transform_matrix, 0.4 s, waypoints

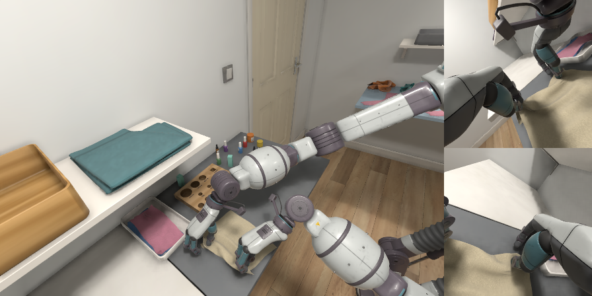R 876 229 28, 5 6 -100, 66 75 8, 25, tips 21 35 153, 30 81 155, 6 81 154. L 709 267 55, 27 27 -92, -64 -66 -38, 0, tips 21 -53 152, 30 -67 154, 6 -67 154. Base. Camera 628 605 755, 27 -78 -57, -96 -27 -9
right matrix: -0.751 0.658 0.053 0.876 0.660 0.749 0.059 0.229 -0.001 0.079 -0.997 0.028; gripper: 0.025; thumb: 0.021 0.035 0.153; index: 0.030 0.081 0.155; middle: 0.006 0.081 0.154
left matrix: 0.719 -0.642 0.268 0.709 -0.695 -0.664 0.274 0.267 0.002 -0.383 -0.924 0.055; gripper: 0.000; thumb: 0.021 -0.053 0.152; index: 0.030 -0.067 0.154; middle: 0.006 -0.067 0.154
base: 0.000 0.000 0.000

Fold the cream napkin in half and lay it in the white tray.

right matrix: -0.752 0.658 0.053 0.876 0.660 0.749 0.061 0.225 0.000 0.080 -0.997 0.041; gripper: 0.034; thumb: 0.021 0.030 0.153; index: 0.030 0.086 0.155; middle: 0.006 0.086 0.154
left matrix: 0.720 -0.668 0.190 0.703 -0.694 -0.695 0.188 0.253 0.007 -0.267 -0.964 0.042; thumb: 0.022 -0.057 0.151; index: 0.030 -0.063 0.153; middle: 0.006 -0.065 0.153
